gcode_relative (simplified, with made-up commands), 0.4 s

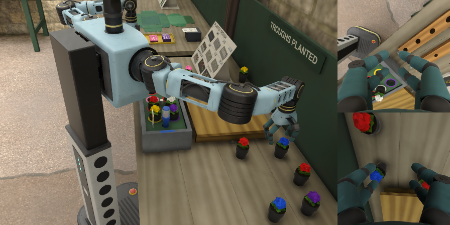R 464 -490 157, 8 -3 -100, -87 48 -8, 62, tips 19 -39 131, 19 39 131, -19 39 131, -19 -39 131. L 334 377 251, 0 0 -100, 93 37 0, 16, tips 18 16 131, 19 -16 131, -19 -16 131, -19 16 131. Base. Camera -383 -895 862, 49 64 -59, 80 -59 2

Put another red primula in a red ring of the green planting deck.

T1 G91 G1 X13.0 Y-81.3 Z-19.7 A-0.8 B-1.6 C0.0 S62.3
T2 G91 G1 X0.0 Y-0.4 Z0.1 A0.0 B0.0 C0.0 S16.4
